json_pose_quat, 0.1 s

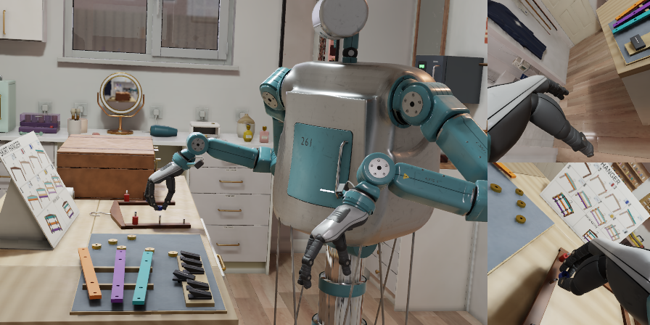R 218 -563 69, 2 0 -100, 87 -49 2, 9, tips 15 35 124, 25 59 125, 7 59 125. L 380 291 125, 0 0 -100, -100 0 0, 96, tips 15 12 123, 21 -106 124, 4 -106 125. Base. Camera 1305 1147 530, -63 -76 -15, -78 63 5
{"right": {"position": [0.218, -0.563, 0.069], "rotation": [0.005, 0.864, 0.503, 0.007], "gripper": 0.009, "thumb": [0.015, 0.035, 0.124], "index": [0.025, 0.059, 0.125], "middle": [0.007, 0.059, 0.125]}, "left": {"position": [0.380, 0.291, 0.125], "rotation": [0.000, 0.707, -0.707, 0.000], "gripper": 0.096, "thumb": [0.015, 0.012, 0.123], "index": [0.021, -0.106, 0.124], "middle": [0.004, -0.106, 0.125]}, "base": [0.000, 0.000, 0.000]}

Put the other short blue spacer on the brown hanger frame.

{"right": {"position": [0.218, -0.562, 0.059], "rotation": [0.008, 0.864, 0.503, 0.014], "gripper": 0.000, "thumb": [0.016, 0.044, 0.121], "index": [0.023, 0.052, 0.123], "middle": [0.006, 0.056, 0.123]}, "left": {"position": [0.380, 0.291, 0.126]}}
